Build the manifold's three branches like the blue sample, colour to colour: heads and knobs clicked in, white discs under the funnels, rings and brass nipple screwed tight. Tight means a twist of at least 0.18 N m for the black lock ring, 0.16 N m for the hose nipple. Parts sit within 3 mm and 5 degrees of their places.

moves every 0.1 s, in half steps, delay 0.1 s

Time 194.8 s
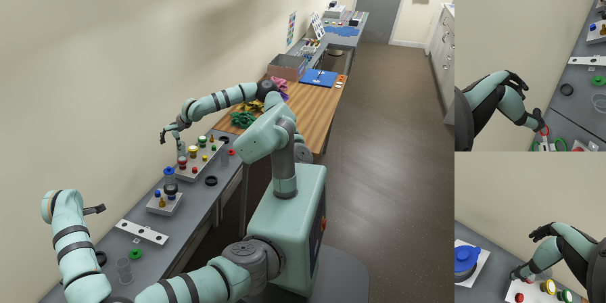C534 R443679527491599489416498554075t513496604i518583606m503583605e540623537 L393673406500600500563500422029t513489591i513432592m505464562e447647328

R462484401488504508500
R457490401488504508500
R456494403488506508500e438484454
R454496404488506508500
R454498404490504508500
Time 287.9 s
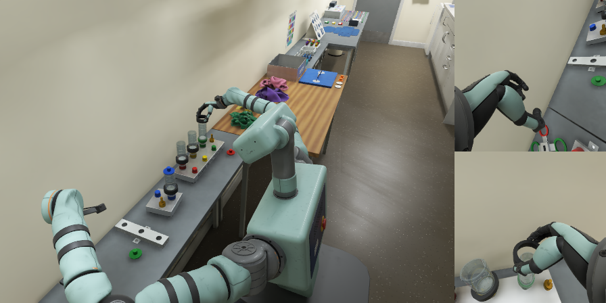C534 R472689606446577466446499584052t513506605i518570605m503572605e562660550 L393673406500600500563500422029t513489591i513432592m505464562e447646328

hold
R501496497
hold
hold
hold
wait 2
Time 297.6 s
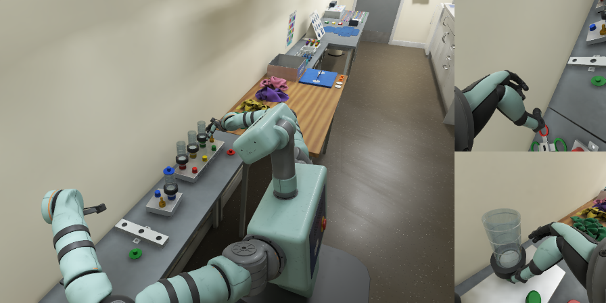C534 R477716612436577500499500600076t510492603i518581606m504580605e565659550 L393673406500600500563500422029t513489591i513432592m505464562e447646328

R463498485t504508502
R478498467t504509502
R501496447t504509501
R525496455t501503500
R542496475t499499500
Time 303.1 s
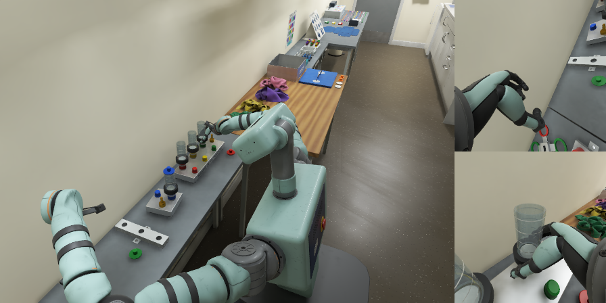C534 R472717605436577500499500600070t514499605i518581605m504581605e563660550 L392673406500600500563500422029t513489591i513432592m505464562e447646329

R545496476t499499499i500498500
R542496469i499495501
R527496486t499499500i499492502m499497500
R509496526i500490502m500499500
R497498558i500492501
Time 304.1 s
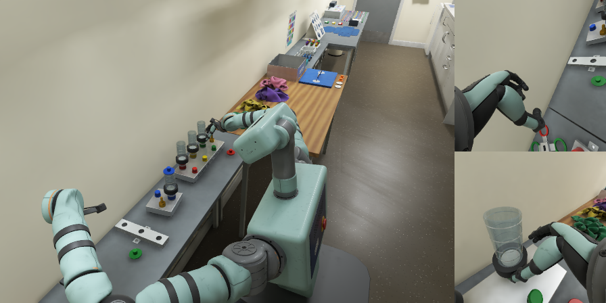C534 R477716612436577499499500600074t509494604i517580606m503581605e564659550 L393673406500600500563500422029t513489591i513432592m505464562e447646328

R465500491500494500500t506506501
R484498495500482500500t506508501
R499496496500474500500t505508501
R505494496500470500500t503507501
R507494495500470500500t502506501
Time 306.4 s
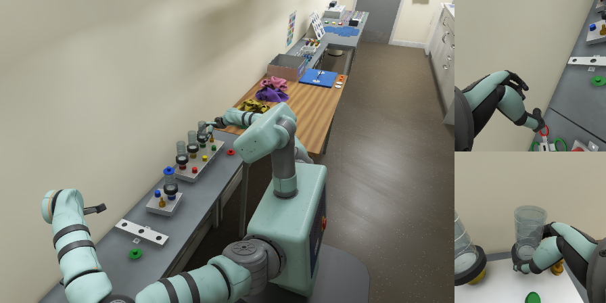C534 R472717607446577466447500585050t514508605i520570605m503572605e560670550 L393673406500600500563500422029t513489591i513432592m505464562e448646328

hold
R501498497
R501502497
R501508497
R501514497
R501516496
R501516496
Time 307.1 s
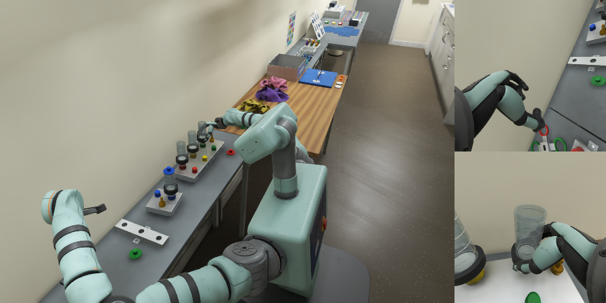C534 R472717607445577467447499585050t515508605i520570605m504572605e559671550 L393673406500600500563500422029t513489591i513432592m505464562e447646328

hold
R501514497
hold
R501516497499508498500
R501518496499522498500
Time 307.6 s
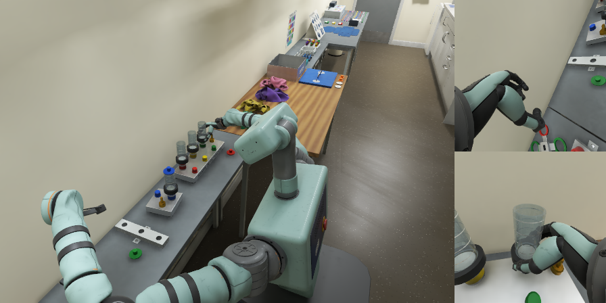C534 R472717607445577467448499585050t515508605i521570605m504572605e559672550 L393673405500600500563500422029t513489591i513432592m505464562e447646329

R502522495497534499500
R501526496497538499500
R502526495499536496500
R504524494497530497500
R502524495495528498500e487478498
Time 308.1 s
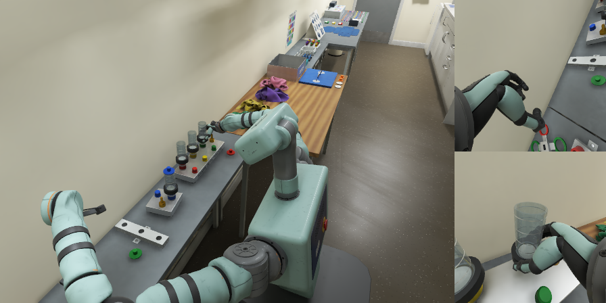C534 R472718606437577485475498597050t515508604i522570605m505572605e561660550 L393673405500600500563500422029t513489591i513432592m505464562e447646329

R502524495497532497500e496502499
R503522497499536498500e496514501
R503520497497538499500
R503520497497538499500
R503520497497526499500
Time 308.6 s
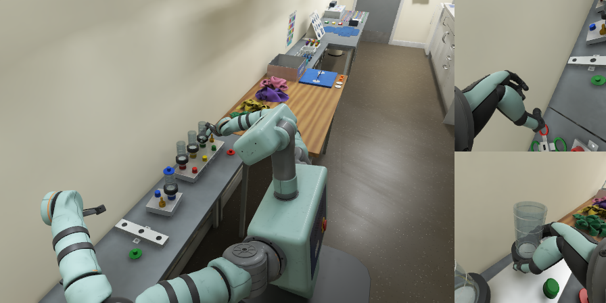C534 R472718606435576504505499600050t515509604i523570605m505572605e560658550 L393673405500600500563500422029t513489591i513432592m505464562e447646329

hold
hold
R504510499497502497500
R504502499t502540488i495473494m499483497
R504500499t500514499i498491500m500494500
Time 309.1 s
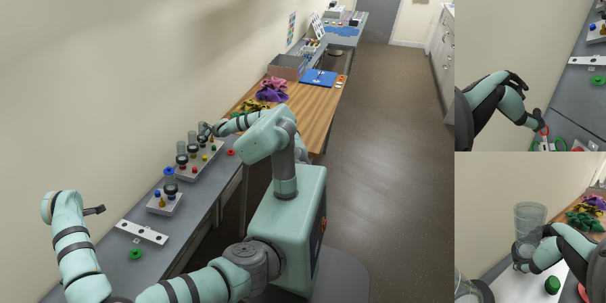C534 R472718606436576509512499599050t515509604i523570605m505572605e560658550 L393673405500600500563500422029t513489591i513432592m505464562e447646329

R506498498t501500500i501500500m501500500
R506496498t501499500i501501500m500501500
R503496497t501499500i500502500m500502500
Rt501499500i500502500m500502500
Rt500496499i499505500m500505500
Rt499490499i497511499m499510499
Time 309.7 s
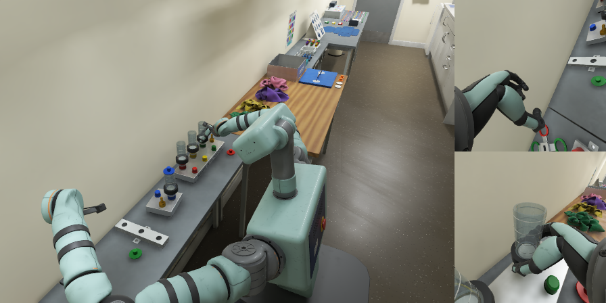C534 R472718606437577509513500599057t515505604i524573606m505575605e560657550 L393673406500600500563500422029t513489591i513432592m505464562e447646328

R502496499t498492500i496509500m498509500
Rt498496500i496504500m498504500
R506494498t499501500i497498500m499499500
R523482494t499502500i498496500m500497500
R545468491m500496500
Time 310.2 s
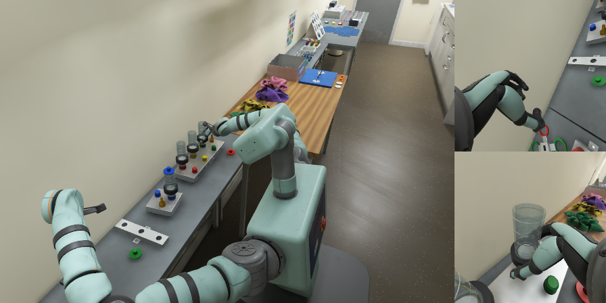C534 R473717606437577509513500599073t513498604i519582605m504584605e561657550 L393673406500600500563500422029t513489591i513432592m505464562e447646328

R557460489
R560460490t500505500i500498500
R549474494502494493500t500510500i500492500m500493500
R537490498502488487500t500514500i500488500m500488500
R531506498502484480500t500513500i500488500m500488500
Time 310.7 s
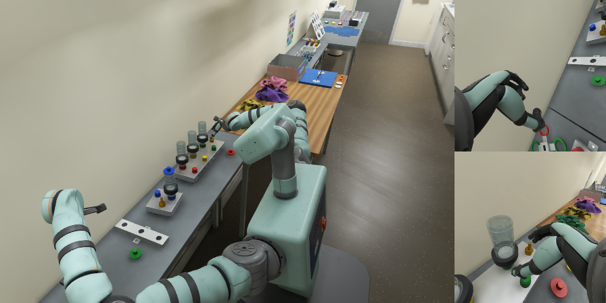C534 R486709605438578508512499599062t513503604i518577605m504579605e574649548 L393673406500600500563500422029t513489591i513432592m505464562e447646328

R529514498503480473500t500512500i500488500m500488500
R530516500505478471500t500500501i500499500m500498500
R532516500505478473500t501512498i500492499m500496499
R531518498503478473500t500499500i500497500m500498500
R529518498503478472500t500503500i500496500m500495500
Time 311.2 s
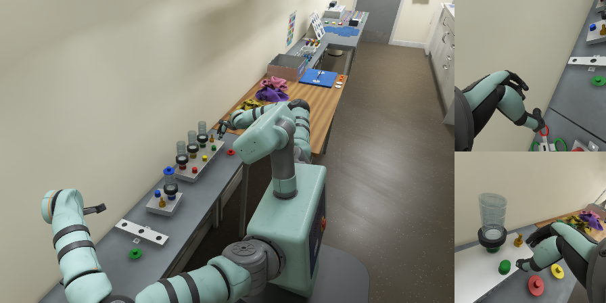C534 R495713605457590502492494600036t513516605i518564605m504566605e577647547 L393673406500600500563500422029t513489591i513432592m505464562e447646328

R527518499505478471500m500496500
R527518499505478473500t501516497i499490498m500495499
R528518497505478473500t500501500i500499500m500498500
R527518497505478471500i500502500
R523516498503480472500
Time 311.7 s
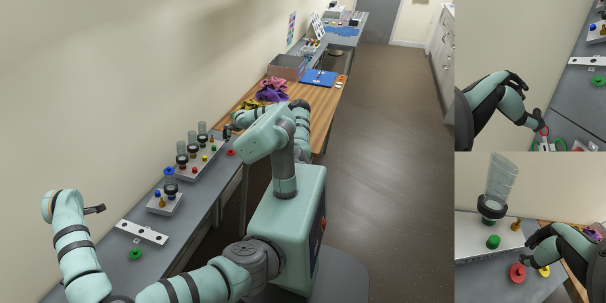C534 R503720605482598499470495595018t513526603i517555604m504559605e577648547 L393673406500600500563500422029t513489591i513432592m505464562e447646328

R518514498503480473500
R516516497503488484500
R514518497
R510510499
R504502499500500500500
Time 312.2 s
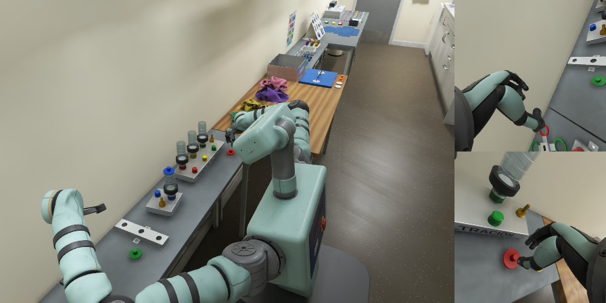C534 R509725605500600501457499590027t513520604i518560605m504560605e576649547 L393673406500600500563500422029t513489591i513432592m505464562e447646328

hold
R501496497
hold
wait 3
R499516498
R499536498
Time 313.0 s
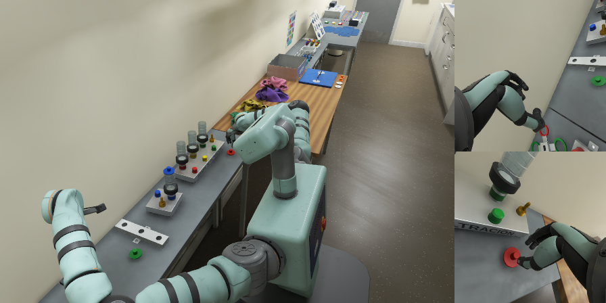C534 R509726605500600501457499590027t513520604i518560605m504560605e576649547 L393673406500600500563500422029t513489591i513432592m505464562e447646328

R502540499498500501500
R502534499t500503500i500498500m500497500
R501520497t500505500i500496500m500495500
R501508497i500496500
R501502497t500504500i500496500m500495500
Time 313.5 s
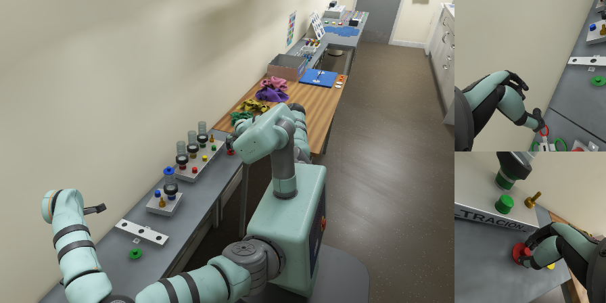C534 R509736605500600500457500590021t513523604i518557605m504556605e573653549 L393673406500600500563500422029t513489591i513432592m505464562e447646328

Rt500504500i500496500m500495500
Ri500496500m500495500
Rt500504500i500496500m500495500
Rt500504500i500496500m500495500
Rt500499500i500495500m499500500
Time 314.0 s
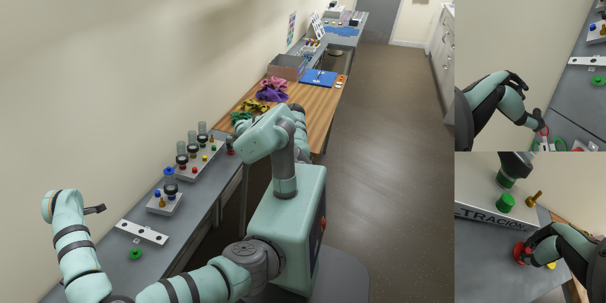C534 R509736605500600500457500590011t513527605i518552605m504550606e573653549 L393673406500600500563500422029t513489591i513432592m505464562e447646328

Rt500503499i500499499m500499499
Rt500508498i500497499m500498499
R501492497i500498499
R496470495500498500500t500508498m500497499
R490444489i499496499
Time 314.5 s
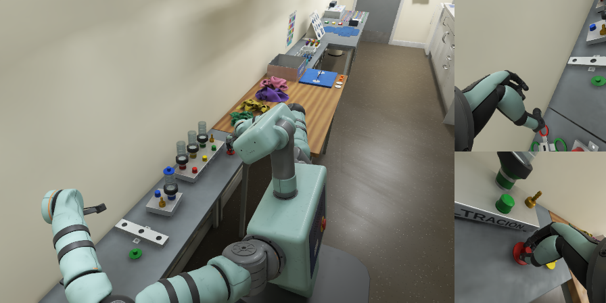C534 R509735605500600500457500590010t513528605i518551605m503550606e573653549 L393673406500600500563500422029t513489591i513432592m505464562e447646328

R474426475502494499500i499495498
R457418462502490499500
R449416456500488500500
R445416458500488500500t501508497m500496498
R445416458500490500500t501510497i500494498e483482500
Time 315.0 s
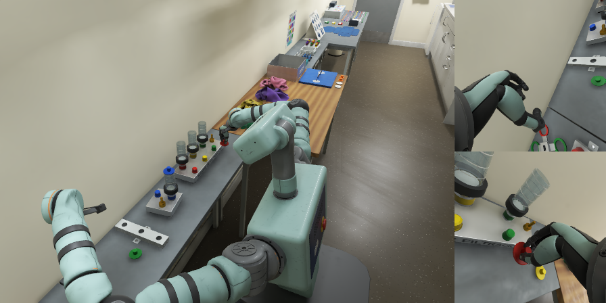C534 R499715596500600500450500587009t513528605i517551605m503549605e575647547 L393673406500600500563500422029t513489591i513432592m505464562e447646328

R446418455500490500500t501509497i500495498
R446418455500488500500t500507498i500496499m501497499
R444422454498488501500
R438430449500488500500
R432440445500488500500
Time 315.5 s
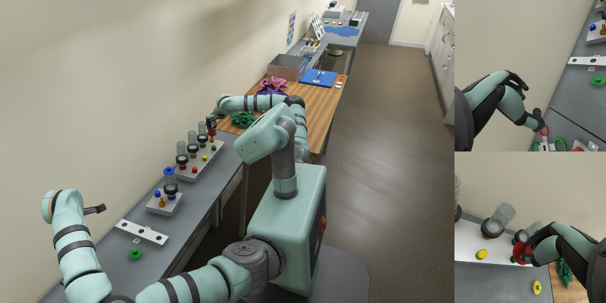C534 R483694584500600500441500581009t513528604i518551605m504549605e571643547 L393673406500600500563500422029t513489591i513432592m505464562e447646328

R427450443500488500500
R424462439500488500500
R423472436500488500500
R423480436500490500500
R429486442500490500500
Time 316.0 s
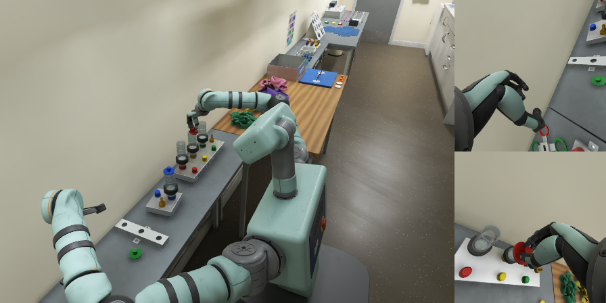C534 R462684568501600500433500574009t513528604i518551605m504549605e555643548 L393673406500600500563500422029t513489591i513432592m505464562e447646328

R441490451501490502500e439494489
R461502467e461498492
R481512481
R495510493
R501502497
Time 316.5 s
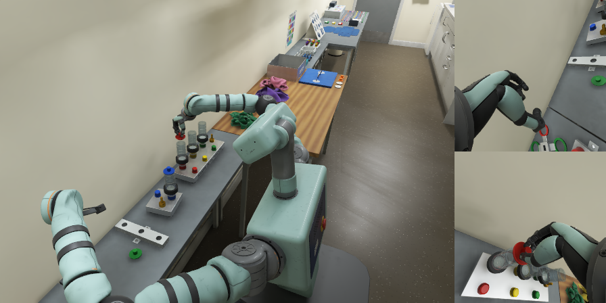C534 R450684558500600501429500570009t513528604i518551605m504549605e542643546 L393673406500600500563500422029t513489591i513432592m505464562e448646328

R502498499
hold
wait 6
R504498501
hold
hold
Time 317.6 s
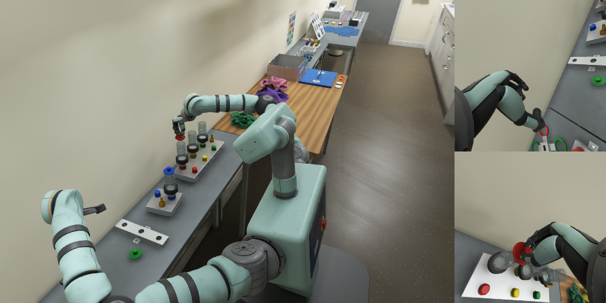C534 R450685559500600501429500570009t513528604i518551605m504549605e542643546 L393673406500600500563500422029t513489591i513432592m505464562e448646328

hold
R502506499
R502518499
R502522499
R502520499
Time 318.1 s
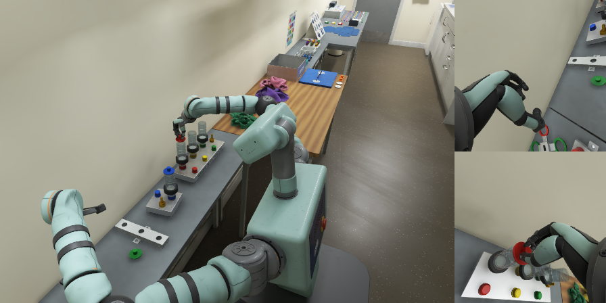C534 R450688559500600501429500570009t513528604i518551605m504549605e542644546 L393673406500600500563500422029t513489591i513432592m505464562e448646328

R504518499
R504514499
R502506499
hold
R502498499
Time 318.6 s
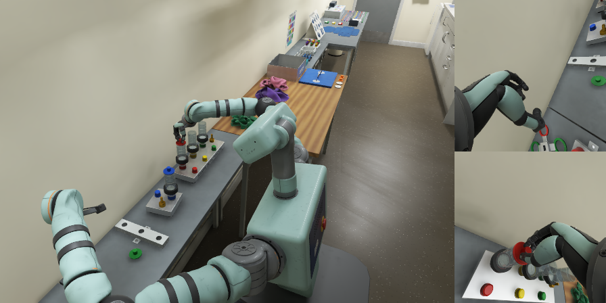C534 R450692559500600501429500570009t513528604i518551605m504549605e542646547 L393673406500600500563500422029t513489591i513432592m505464562e448646328

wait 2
R504498499
Rt501505499i500496499
R504496499t500502500i500499500m500499500
Rt500499500i500501500m500501500
Rt500499500i500501500m500502500
Rt500498500i500502500m500502500
R502496499t500498500i500503500m500503500
Rt500495500i500506500m500507500
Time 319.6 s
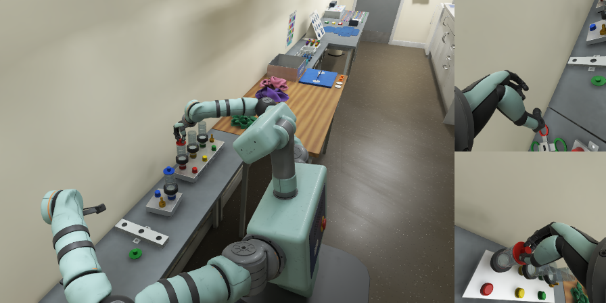C534 R451692559500600501429500570013t513526605i518553605m504551606e543646547 L393673406500600500563500422029t513489591i513432592m505464562e448646328

Rt500494500m500507500
Ri500503500
hold
R501494496t499499500i500501500
R495476487500498500500t499499500m500501500
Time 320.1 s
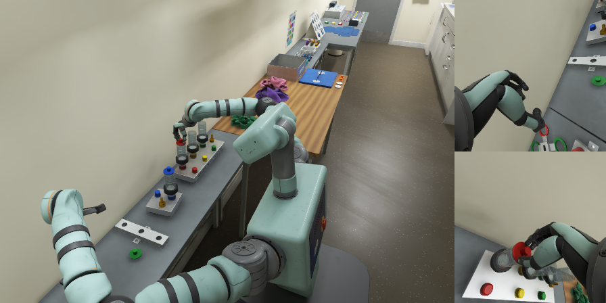C534 R450692559500600501429500570025t513520605i518558605m504559606e543646547 L393673406500600500563500422029t513489591i513432592m505464562e448646328

R488458470500494500500
R473466441500490500500t500499500
R460484414500486500500
R451494403500484500500
R451496403500484500500
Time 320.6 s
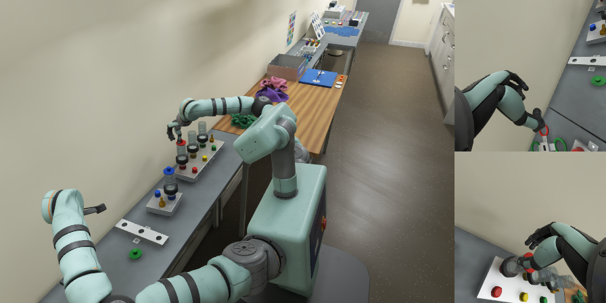C534 R444686547500600501424500565027t513519605i518559605m504560606e536644544 L393673406500600500563500422029t513489591i513432592m505464562e448646328

R452494404498484501500
R454496404498484501500e438494468
R456496403500484500500
R458500402501484502500
R462508403499482503500
